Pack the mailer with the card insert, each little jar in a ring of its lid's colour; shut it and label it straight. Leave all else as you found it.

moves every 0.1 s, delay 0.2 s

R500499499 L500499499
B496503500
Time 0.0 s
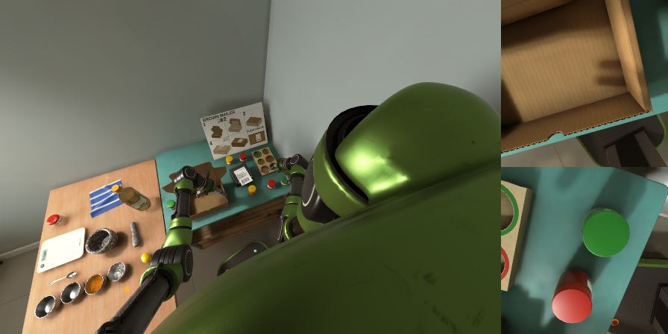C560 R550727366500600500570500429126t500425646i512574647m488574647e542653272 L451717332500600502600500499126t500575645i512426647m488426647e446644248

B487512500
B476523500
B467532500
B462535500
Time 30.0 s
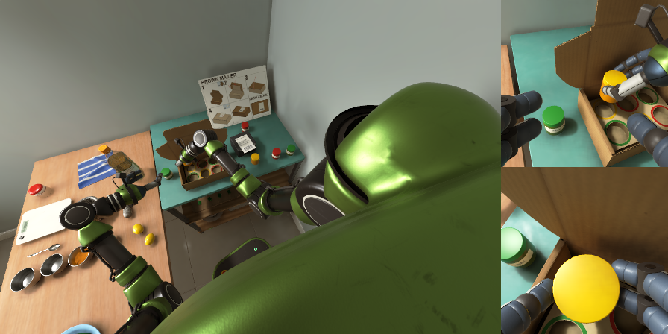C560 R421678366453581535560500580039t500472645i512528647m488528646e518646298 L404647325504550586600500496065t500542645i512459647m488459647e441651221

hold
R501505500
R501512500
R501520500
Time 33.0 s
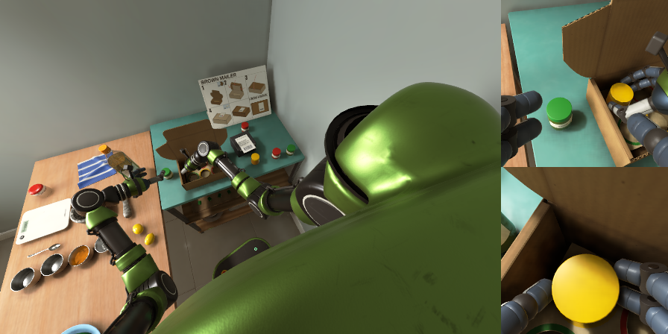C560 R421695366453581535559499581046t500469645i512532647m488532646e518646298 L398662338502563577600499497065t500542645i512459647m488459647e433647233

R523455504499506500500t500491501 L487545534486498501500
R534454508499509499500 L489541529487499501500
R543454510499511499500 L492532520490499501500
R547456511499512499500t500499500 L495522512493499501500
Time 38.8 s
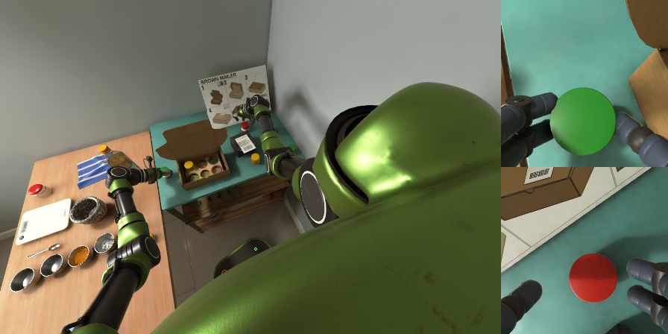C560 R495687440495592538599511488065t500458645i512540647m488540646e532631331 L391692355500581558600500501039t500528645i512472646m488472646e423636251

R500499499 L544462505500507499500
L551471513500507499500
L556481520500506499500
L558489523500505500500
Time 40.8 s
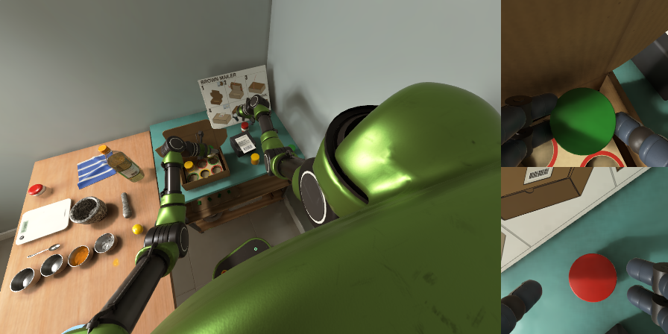C560 R494687440494592538599511488065t500458645i512540647m488540646e531631331 L451677378509581558599499486039t500528645i512472646m488472646e443635262

L500519497
L500523498
L500525498
L500524498
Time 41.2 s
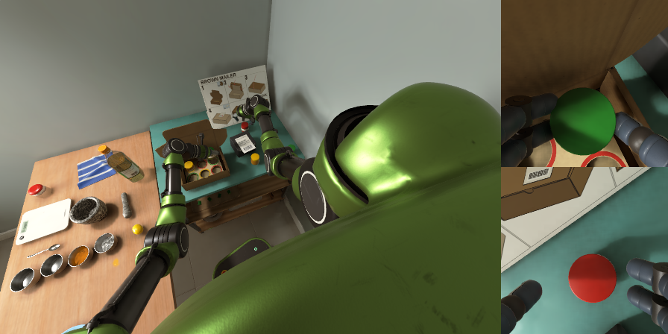C560 R494687440494592538599511488065t500458645i512540647m488540646e531631331 L451681377509581558599499485039t500528645i512472646m488472646e443635262

L500520498
L500516498
L500513498
L499511498
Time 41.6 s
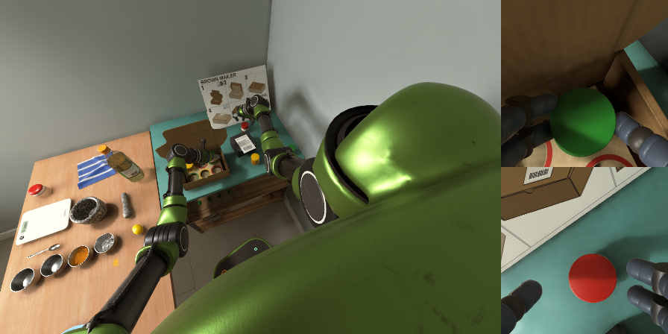C560 R494687440494592538599511488065t500458645i512540647m488540646e531631331 L451690377509581558599499485039t500528645i512472646m488472646e443635262

L499509498
L500506499
L500503499
hold
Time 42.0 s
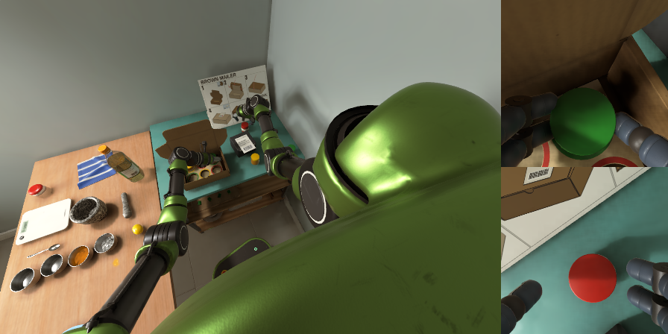C560 R494687440494592538599511488065t500458645i512540647m488540646e531631331 L451695377509581558599499485039t500528645i512472646m488472646e443634263

hold
R501504499 Lt500491498i500508498m500507498
R502509500 Lt500497500i500503500m500502500
R502514500 Lt500501500i500499500m500499500
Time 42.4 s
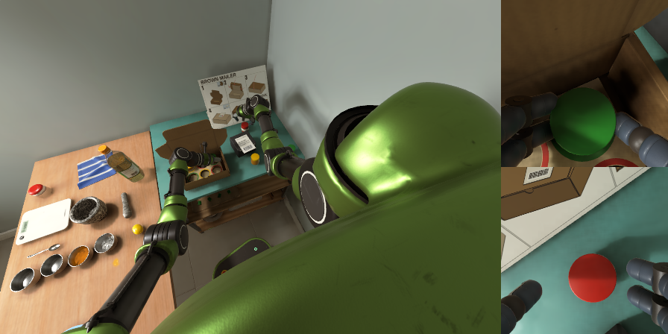C560 R494687440494592538599511488065t500458645i512540647m488540646e531631331 L451696377509581558599499485039t500528645i512472646m488472646e443634264

R501515500t500504500i500496500m500496500 L500498498t500502500i500498500m500498500
R500515499t500512500i500488500m500488500 L500490498t500503500i500497500m500497500
R500514498t500512500i500488500m500488500 L500479498t500500499i500500499m500499500
R500511498t500504500i500497500m500497500 L498467496501500500500t500504500i500495500m500495500
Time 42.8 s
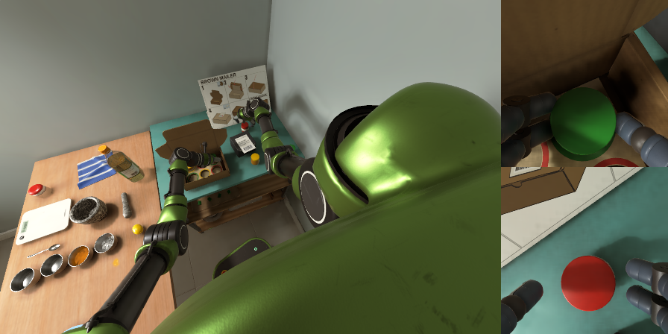C560 R495692440494592538599511488061t500460645i512539647m488539646e531630332 L451696377509581558599499486043t500531645i512470647m488470646e443634263

R500508498t500504499i500497499m500497499 L495460491502500500500t500510500i500490500m500490500
Rt500503500i500496500m500497500 L487457479505499500500t500510501
Rt500503500i500497500m500498500 L479458466507498499500
R500499498t500507498i500495499m500495499 L473462455509498499500i500497500m500497500
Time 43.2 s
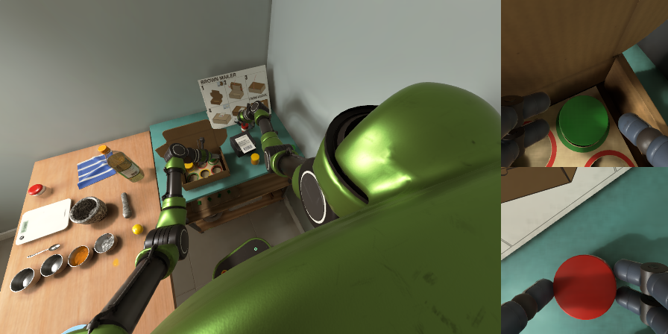C560 R495697440494592538599511488044t500469645i512530646m488530646e531630333 L450684376509580559599500486057t500537645i512463646m488464646e443636260

Rt500512497i500491498m500492499 L470465450510498499500
Rt500512497 L469469448510498499500t500501500
R500497499t500512497i500489498m500491498 L468472447509498499500
R500490499t500512497m500490498 L467474446509498499500
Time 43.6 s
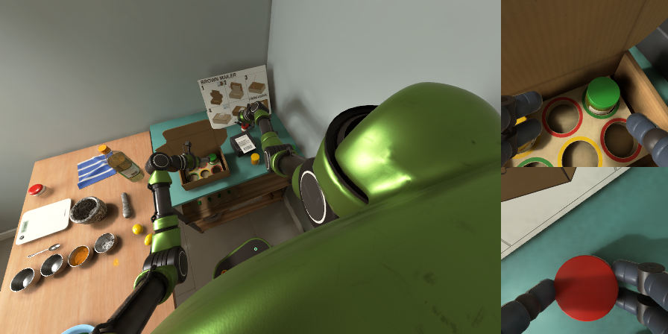C560 R495697440494592538599511488039t500472645i512529646m488528646e531629333 L440671361508573568599500488065t500541645i512459646m488460646e442644245

R500480498 L467475446509498499500
R500467495 L467476446509498499500
R499458489 L468476445509498500500
R499453477500501499500 L468476444509498500500
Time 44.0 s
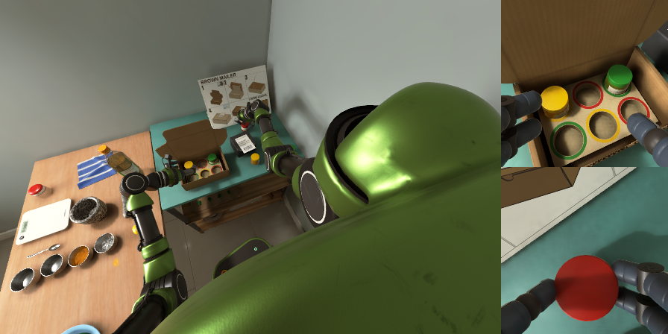C560 R495693440494592538599511488039t500472645i512528647m488528646e531630333 L429661342507565576600500491065t500542645i512459646m488459646e443650228

R498452466500502499500 L468477445509497500500
R498455456500503500500 L470479449508497499500
R498459451500503500500 L473481454507498499500
R497465447500503500500 L479485465506499500500
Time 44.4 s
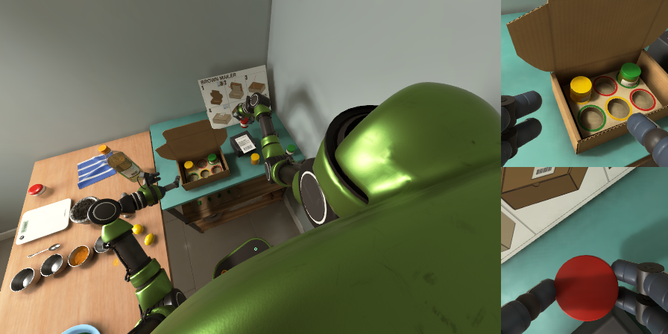C560 R495675430496592539599510487039t500472645i512528647m488528646e532638322 L416652321504555583600500494065t500542645i512459646m488459646e448652214

R495469445500503500500 L485490475504499500500
R492475443 L492495486
R488479442499502500500 L497498494501499500500
R480486443499503500500 L499499498
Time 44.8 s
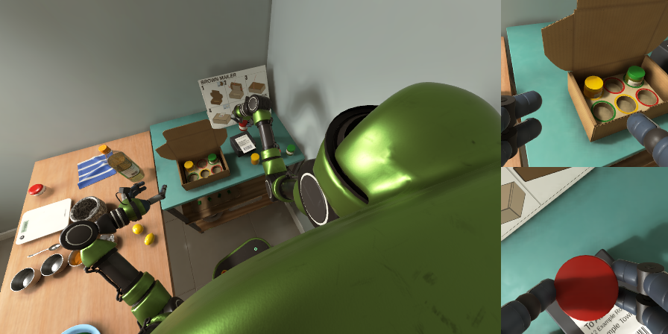C560 R493664411497592539598511483039t500472645i512528647m488528646e533645308 L410647312504550586600500496065t500542645i512459646m488459646e450653211

R472491445499503500500 L500499499
R462498451499503500500
R454504459500503500500
R449510467500503500500
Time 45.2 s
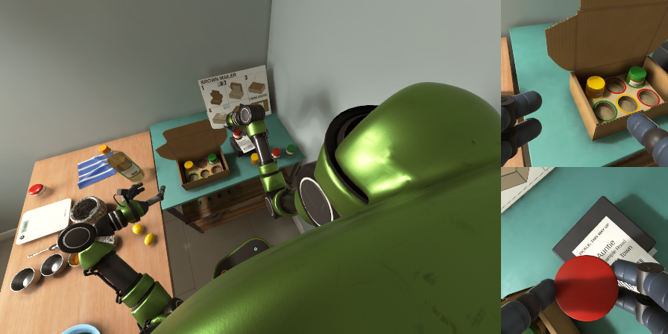C560 R486660394498592539597511480039t500472645i512528647m488528646e533649298 L410647311503550586600500496065t500542645i512459646m488459646e450653211

R446514471500503500500
R445516475
R444517478500502500500
R444518480500502500500
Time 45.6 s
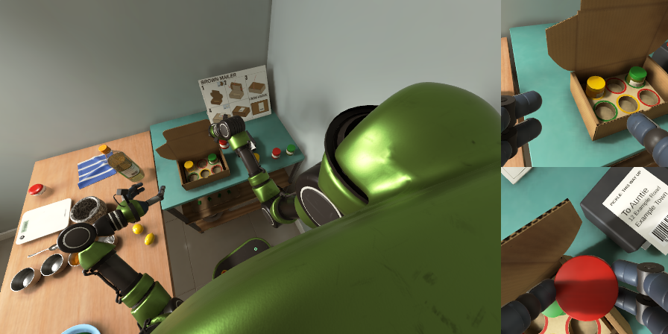C560 R468664382500592539597510476039t500472645i512528647m488528646e530650292 L410647311503550586600500496065t500542645i512459646m488459646e450653211

R445519481500502501500
R449518483500502501500
R456517485501502501500
R467513489
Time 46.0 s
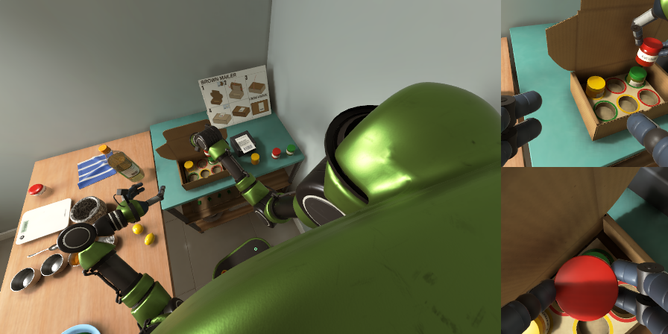C560 R448671376501592538596510474039t500472645i512528647m488528646e524649292 L410647311503550586600500496065t500542645i512459646m488459646e450653211

R477509492
R488503495
hold
R500499499
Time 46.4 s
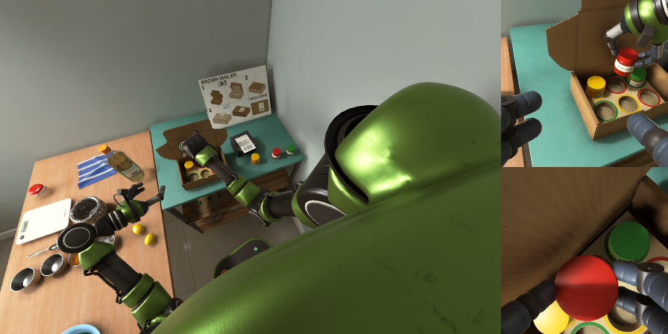C560 R436676372502592539595510472039t500472645i512528647m488528646e518647293 L410647311503550587600500496065t500542645i512459646m488459646e450653211

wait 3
R501499499
R502499500 L502499500
hold
hold
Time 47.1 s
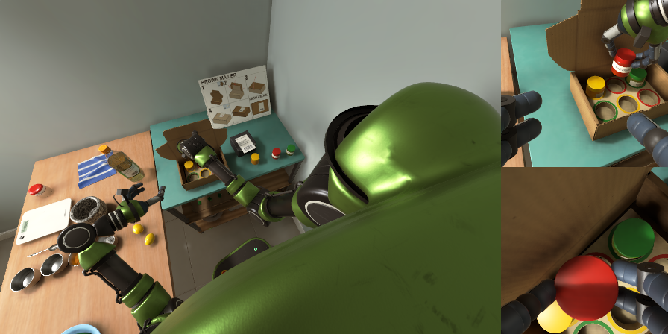C560 R435676372501592539596510472039t500472645i512528647m488528646e517647293 L410647311503550587600500496065t500542645i512459646m488459646e450653211

R501499499 L501499499
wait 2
R501505499
R501513499
R501521498
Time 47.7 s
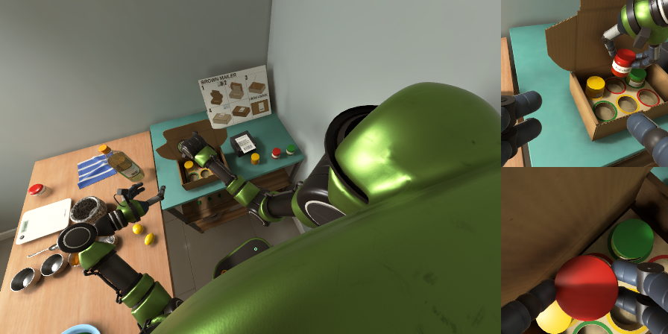C560 R435677372501592539596510472039t500472645i512528647m488528646e518647293 L410647311503550587600500496065t500542645i512459646m488459646e450653211

R501524499
R500525499
R500524499
R501521499
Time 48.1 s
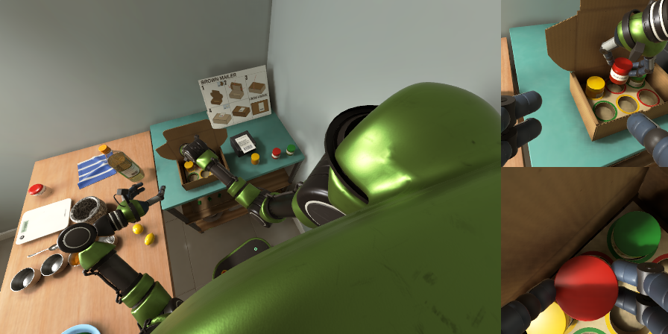C560 R435684372501592539596510472039t500472645i512528647m488528646e518647292 L410647311503550587600500496065t500542645i512459646m488459646e450653211

R501517499t500511498i500488497
R501514499
R501511499
R501509499
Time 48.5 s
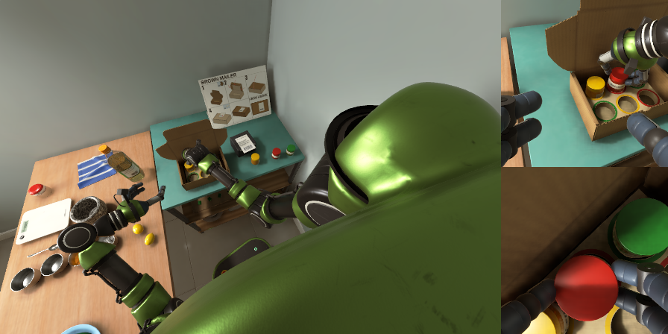C560 R435692372501592539596510472039t500472645i512528647m488528646e519648291 L410647311503550587600500496065t500542645i512459646m488459646e450653211

R501506499
R501503499
R501501499
hold
